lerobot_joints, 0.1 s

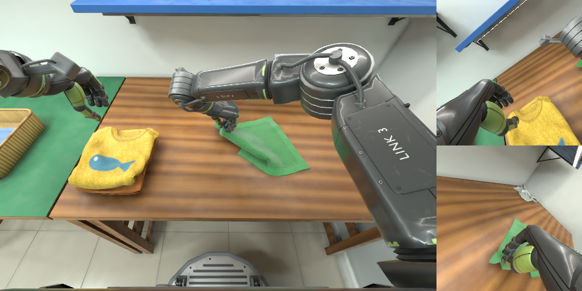R joints 98 -4 -113 70 -104 100 -40, 542 -16 43, 9 -4 -100, 40 -91 7, 0, tips 16 38 125, 22 52 126, 9 53 126, -12 47 122, -28 49 109. L joints 125 76 -108 128 73 -69 57, 441 286 193, 11 -5 -99, -99 -1 -11, 29, tips 15 -25 124, 21 -69 126, 4 -69 126, -12 -70 122, -28 -72 109. Torso joints 305. Base. Head 0 52. Camera 98 3 487, 62 0 -78, 0 -100 0
{"right_j1.pos": 98.1, "right_j2.pos": -4.2, "right_j3.pos": -112.9, "right_j4.pos": 70.2, "right_j5.pos": -103.8, "right_j6.pos": 99.5, "right_j7.pos": -40.1, "right_grip.pos": 0, "right_thumb_x.pos": 16.2, "right_thumb_y.pos": 38.3, "right_thumb_z.pos": 124.7, "right_index_x.pos": 21.6, "right_index_y.pos": 52.4, "right_index_z.pos": 126.0, "right_middle_x.pos": 8.9, "right_middle_y.pos": 53.0, "right_middle_z.pos": 126.2, "right_ring_x.pos": -12.5, "right_ring_y.pos": 47.0, "right_ring_z.pos": 121.9, "right_little_x.pos": -27.5, "right_little_y.pos": 48.8, "right_little_z.pos": 109.4, "left_j1.pos": 124.8, "left_j2.pos": 76.4, "left_j3.pos": -107.9, "left_j4.pos": 128.2, "left_j5.pos": 72.8, "left_j6.pos": -69.3, "left_j7.pos": 57.1, "left_grip.pos": 30, "left_thumb_x.pos": 15.3, "left_thumb_y.pos": -25.0, "left_thumb_z.pos": 124.3, "left_index_x.pos": 20.8, "left_index_y.pos": -69.2, "left_index_z.pos": 125.6, "left_middle_x.pos": 4.0, "left_middle_y.pos": -69.3, "left_middle_z.pos": 125.5, "left_ring_x.pos": -12.4, "left_ring_y.pos": -69.9, "left_ring_z.pos": 121.9, "left_little_x.pos": -27.7, "left_little_y.pos": -71.9, "left_little_z.pos": 108.9, "t1.pos": 305.1, "forward.pos": 0.0, "left.pos": 0.0, "turn_left.pos": 0.0, "pan.pos": -0.1, "tilt.pos": 51.5}

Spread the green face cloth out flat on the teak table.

{"right_j1.pos": 95.2, "right_j2.pos": -6.1, "right_j3.pos": -109.9, "right_j4.pos": 64.8, "right_j5.pos": -107.8, "right_j6.pos": 100.4, "right_j7.pos": -43.5, "right_grip.pos": 0, "right_thumb_x.pos": 20.8, "right_thumb_y.pos": 80.0, "right_thumb_z.pos": 101.0, "right_index_x.pos": 18.6, "right_index_y.pos": 28.4, "right_index_z.pos": 113.7, "right_middle_x.pos": 5.2, "right_middle_y.pos": 39.5, "right_middle_z.pos": 119.1, "right_ring_x.pos": -12.5, "right_ring_y.pos": 47.6, "right_ring_z.pos": 121.1, "right_little_x.pos": -27.7, "right_little_y.pos": 49.3, "right_little_z.pos": 109.4, "left_j1.pos": 124.8, "left_j2.pos": 76.4, "left_j3.pos": -107.9, "left_j4.pos": 128.3, "left_j5.pos": 72.7, "left_j6.pos": -69.3, "left_j7.pos": 57.1, "left_grip.pos": 31, "left_thumb_x.pos": 15.4, "left_thumb_y.pos": -24.7, "left_thumb_z.pos": 124.3, "left_index_x.pos": 20.7, "left_index_y.pos": -69.4, "left_index_z.pos": 125.7, "left_middle_x.pos": 4.1, "left_middle_y.pos": -69.5, "left_middle_z.pos": 125.6, "left_ring_x.pos": -12.5, "left_ring_y.pos": -69.4, "left_ring_z.pos": 121.9, "left_little_x.pos": -27.8, "left_little_y.pos": -71.7, "left_little_z.pos": 108.9, "t1.pos": 305.4, "forward.pos": -0.1, "left.pos": 0.1, "turn_left.pos": 0.0, "pan.pos": 0.1, "tilt.pos": 51.5}
